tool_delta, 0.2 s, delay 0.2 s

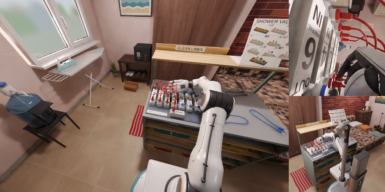R 231 592 732, -48 52 71, -85 -9 -52, 18, tips 25 39 155, 24 95 156, 9 62 101, -14 57 90, -31 56 82. Base. Head 14 43. Camera 1541, 0 69 73, 100 0 0

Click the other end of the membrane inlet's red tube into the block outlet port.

R497500488500500500499t499500500i500498500m499500505r499500509l501500502 B500500500
